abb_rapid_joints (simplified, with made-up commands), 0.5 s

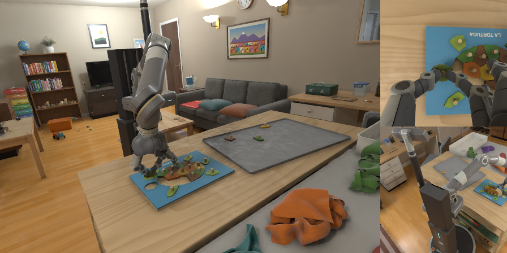R joints 18 63 -30 63 -8 95 -152, 560 -352 86, -33 12 -94, 22 98 5, 7, tips 0 -17 176, 30 94 176, 0 13 179, -30 95 176. Torso joints 791. Base. Camera 1177 -728 476, -68 66 -32, 71 70 -8
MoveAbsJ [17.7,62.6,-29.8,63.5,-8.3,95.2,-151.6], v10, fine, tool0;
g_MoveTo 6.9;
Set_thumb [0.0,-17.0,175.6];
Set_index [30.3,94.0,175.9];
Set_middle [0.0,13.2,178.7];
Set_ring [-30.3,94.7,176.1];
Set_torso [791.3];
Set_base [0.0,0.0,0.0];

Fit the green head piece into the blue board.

MoveAbsJ [18.1,63.6,-29.2,63.0,-8.5,93.1,-153.3], v30, fine, tool0;
g_MoveTo 0.0;
Set_thumb [0.0,-10.6,173.1];
Set_middle [0.0,4.7,175.3];
Set_ring [-30.3,94.6,176.1];
